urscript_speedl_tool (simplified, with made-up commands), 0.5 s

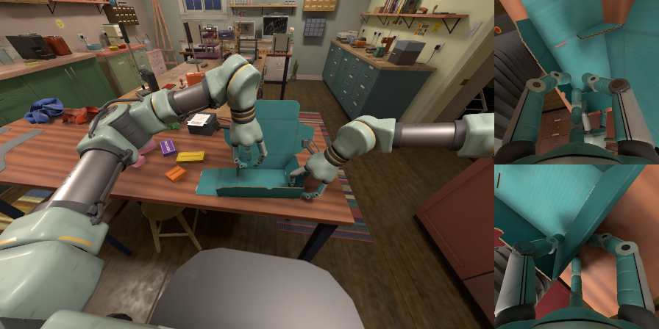R 177 434 360, -39 92 11, 92 38 4, 43, tips 0 -30 147, 25 15 147, -26 14 147. L 7 343 384, 11 99 3, -12 -2 99, 21, tips 0 18 147, 16 -9 147, -16 -9 147. Base. Camera 465, 0 68 73, 100 0 0

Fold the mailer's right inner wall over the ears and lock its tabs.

right: speedl(in_tool([0.001, 0.001, 0.000, 0.00, 0.00, 0.00]), a=5)
right: rq_move(183)
right: set_thumb([0.000, 0.000, 0.000])
right: set_index([0.000, 0.000, 0.000])
right: set_middle([0.000, 0.000, 0.000])
left: speedl(in_tool([-0.134, -0.002, 0.024, 0.42, -0.31, -1.44]), a=5)
left: rq_move(218)
left: set_thumb([0.000, 0.000, 0.000])
left: set_index([0.000, 0.000, 0.000])
left: set_middle([0.000, 0.000, 0.000])
set_base([0.000, 0.000, 0.000])
